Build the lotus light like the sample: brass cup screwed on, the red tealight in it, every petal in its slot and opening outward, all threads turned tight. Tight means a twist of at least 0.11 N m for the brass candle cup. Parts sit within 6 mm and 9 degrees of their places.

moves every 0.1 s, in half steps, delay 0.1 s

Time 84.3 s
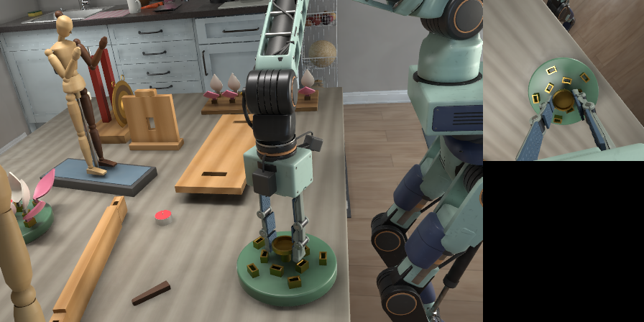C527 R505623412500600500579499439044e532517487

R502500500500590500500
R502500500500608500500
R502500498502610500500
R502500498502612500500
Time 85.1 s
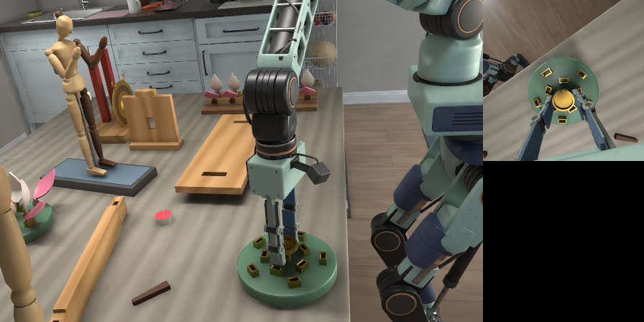C527 R505623412501600500442500418044e539509480

R500500496502610500500
R500500496502612500500e516490475
R500500496502610500500
R500500496500614500500
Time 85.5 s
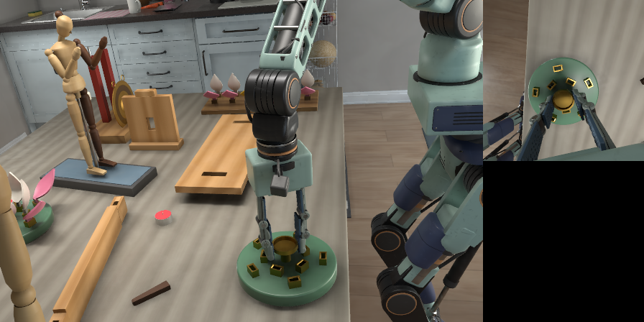C527 R506624412500600500401500489044e543506475

R500500494500614500500
R498500494500610500500
R498500494500612500500
R498500496500612500500
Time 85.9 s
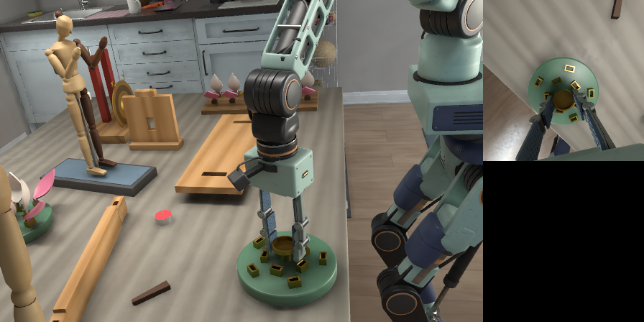C527 R506624412501600501427500568044e548503470

R498500496500612502500
R498500496500612502500
R498500496500612502500
R498500496500610502500
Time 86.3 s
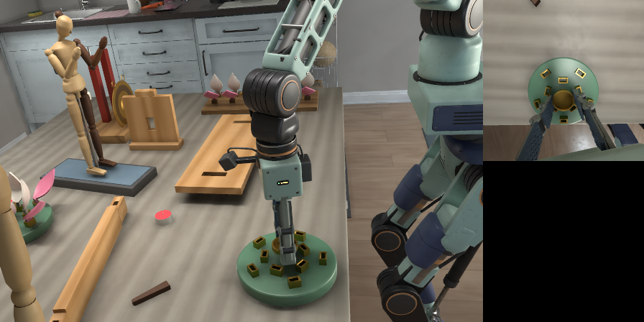C527 R506624412501600500504500600044e553502464

R498500498502610502500
R498500498502612502500
R498500498502614500500
R498500500502612500500
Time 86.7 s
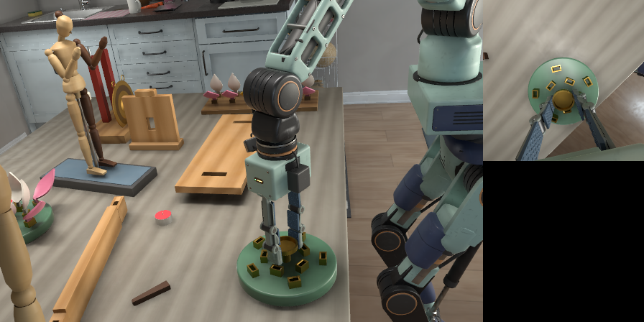C527 R506624412501600500578499563044e559502458

R500500500502612500500
R500500500502612500500
R500500500502612500500
R500500500502612500500
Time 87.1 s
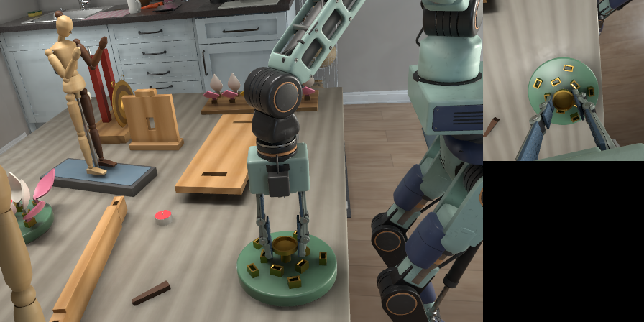C527 R506624412501600500598499483044e564503453

R500500500502604500500
R500500500500564500500
R500500500500522500500
hold
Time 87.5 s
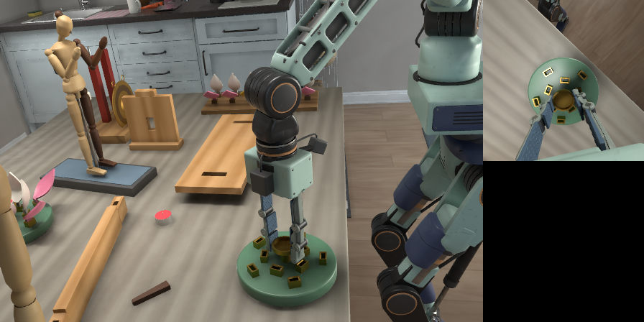C527 R506624412501600500571499430044e568505448

hold
R502500500500500500512
hold
hold
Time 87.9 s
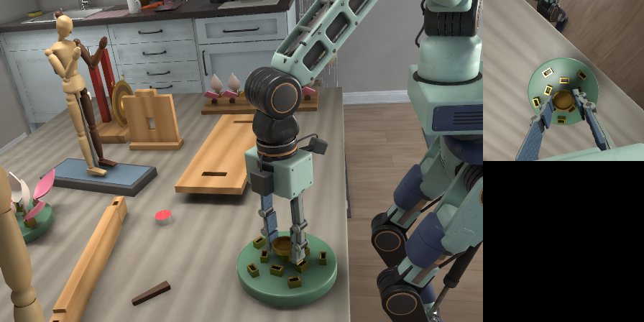C527 R506624412501600500571499429050e568505448

hold
R500498500500474500500
R500496502500430500500
R500498502500398500500
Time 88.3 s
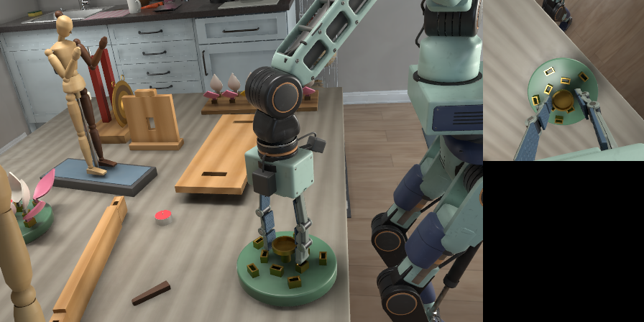C527 R506624412501600500581499442056e568504449

R500500502500390500500
R500500500500388500500
R500498500500388498500
R500500500500388498500
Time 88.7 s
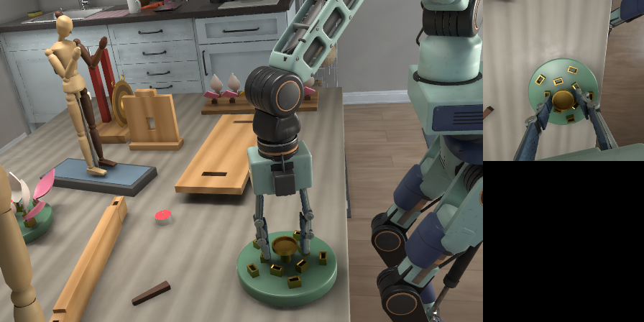C527 R506624412501600500598499521056e564502454

R500500500500388500500
R500500498500386500500
R500498498500390500500
R498500500500388498500
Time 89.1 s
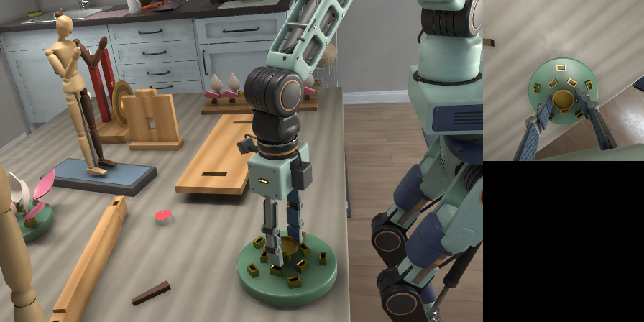C527 R506623412501600501548499588056e558501459

R500500500500388498500
R500500500498386498500
R500500500498388500500
R500502500500388500500
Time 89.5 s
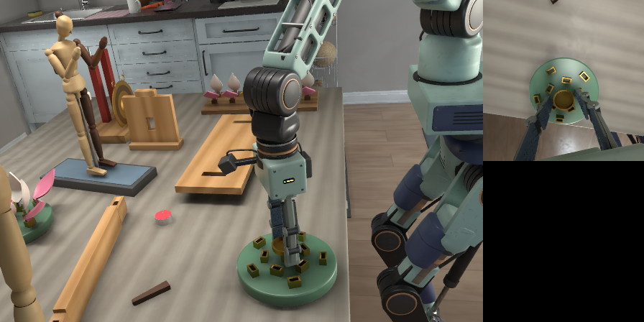C527 R506623412501600500464500593056e553502465

R502502500500390498500
R500500500500388498500e472512530
R498500502500388500500
R500500500500388500500
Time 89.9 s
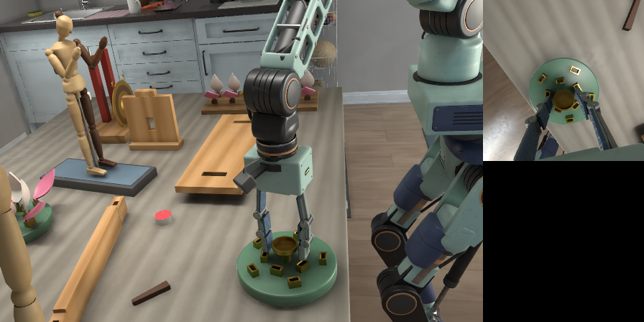C527 R506623412501600500406501535056e547504471

R502502500500390498500
R500500500500388498500
R500500500498388500500
R500500500498390500500
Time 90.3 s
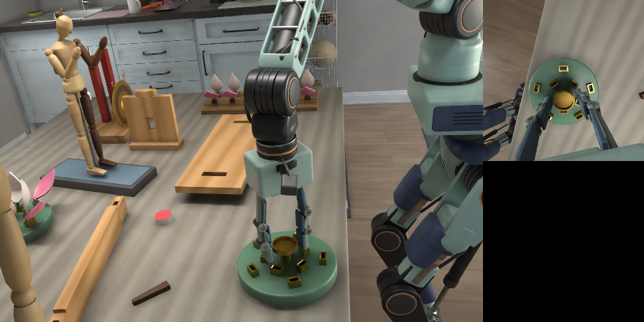C527 R506623412501600501412501452056e542507476

R500500500500390500500
R500502500500390500500
R502502500500388498500
R500500500498386498500
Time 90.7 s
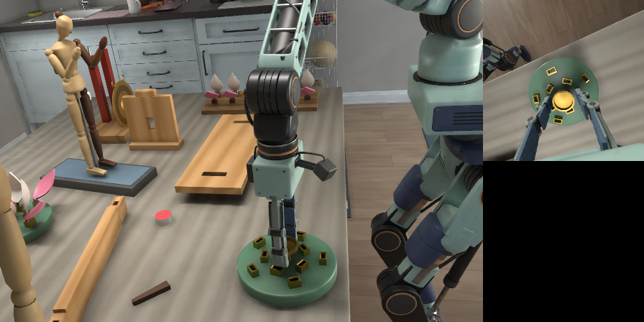C527 R506623412500600500478501402056e538510481

R500500502498388500500
R500500500500390500500e481524523
R502502500500386500500
R500502500500414500480
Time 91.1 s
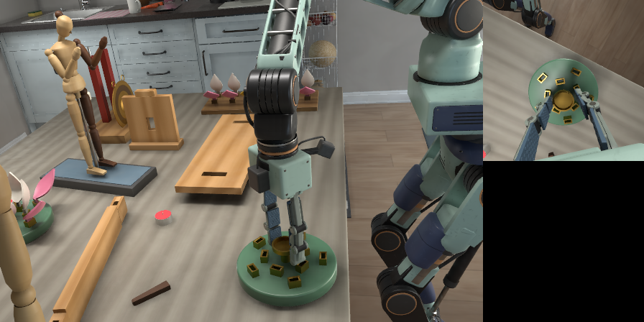C527 R506623412501600500560500420056e534515486

R500500500500458500500
hold
R500500500
hold
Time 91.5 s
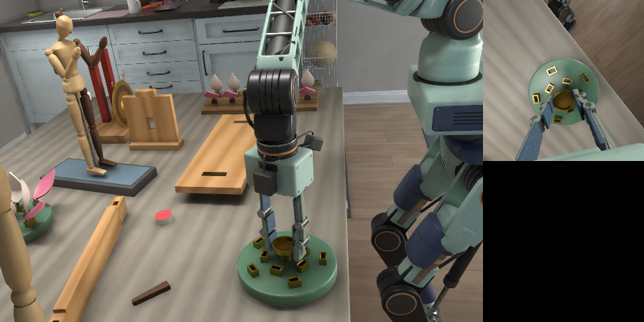C527 R505623412500600500580500441044e532517488

hold
R502500500498526500500
R502500500500572500500
R502500500500602498500
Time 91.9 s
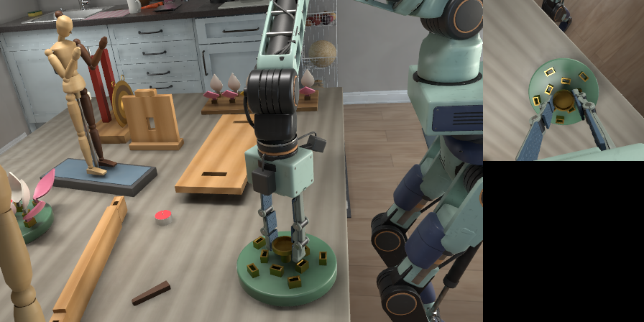C527 R505623412500600500570500429044e532516487

R502500500500612498500
R502500500500612500500
R502500500500612500500
R502500500500610500500
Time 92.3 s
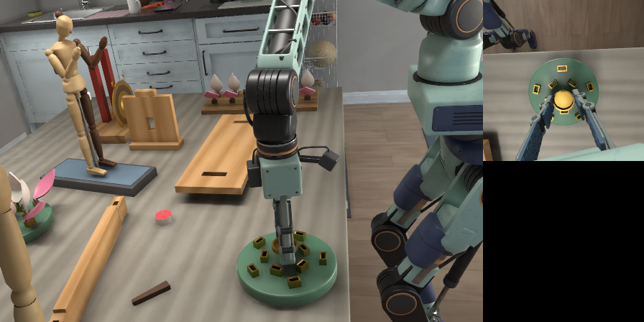C527 R506623412501600500493500400044e536512483

R500500500500610500500e517484481
R500500500502612500500
R500500500502612500500
R502500500502610500500
